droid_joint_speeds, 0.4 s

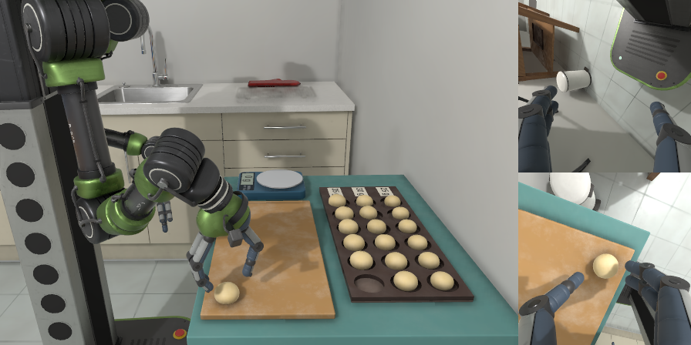R joints 49 0 131 39 -109 131, 356 -439 913, 0 0 -100, -94 -34 0, 58, tips 0 -38 146, 12 37 146, -12 37 147. L joints -4 -52 126 0 -74 -71, 147 129 713, 16 -63 -76, -19 74 -65, 126, tips 0 75 145, 12 -74 147, -12 -74 147. Torso joints 577. Base. Camera 383 -1051 1351, 5 93 -38, 100 -6 -2

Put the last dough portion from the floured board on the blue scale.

[0.00, -0.08, -0.10, -0.03, 0.14, -0.12, 0.61, 0.000, 0.008, -0.001, 0.000, -0.004, 0.000, 0.000, -0.005, 0.000, 0.00, 0.00, 0.00, 0.00, 0.00, 0.00, 0.00, 0.000, 0.000, 0.000, 0.000, 0.000, 0.000, 0.000, 0.000, 0.000, 0.000, 0.000, 0.000, 0.000]
